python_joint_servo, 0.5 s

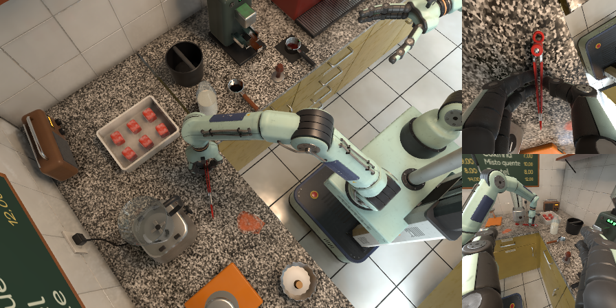R joints -6 -16 0 130 48 66 -30, 406 -43 387, 30 93 -23, 95 -32 -6, 152, tips 0 -92 177, 15 90 178, -15 90 178. L joints 6 32 -37 82 -27 74 7, 516 600 38, -13 8 -99, -49 -87 0, 8, tips 0 16 175, 15 -14 176, -15 -15 177. Torso joints 463. Camera 177 732 1206, 26 -20 -95, -64 -77 -1
right.servo_j([-0.098, -0.284, -0.001, 2.267, 0.834, 1.153, -0.530])
right.gripper.move(0.152)
right.move_thumb(0.000, -0.092, 0.177)
right.move_index(0.015, 0.090, 0.178)
right.move_middle(-0.015, 0.090, 0.178)
left.servo_j([0.100, 0.560, -0.650, 1.424, -0.470, 1.300, 0.118])
left.gripper.move(0.008)
left.move_thumb(0.000, 0.016, 0.175)
left.move_index(0.015, -0.014, 0.176)
left.move_middle(-0.015, -0.015, 0.177)
torso.move(0.463)

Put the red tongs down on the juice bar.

left.servo_j([0.107, 0.568, -0.647, 1.438, -0.458, 1.267, 0.132])
left.gripper.move(0.000)
left.move_thumb(0.000, 0.003, 0.170)
left.move_index(0.015, -0.001, 0.170)
left.move_middle(-0.015, -0.004, 0.172)
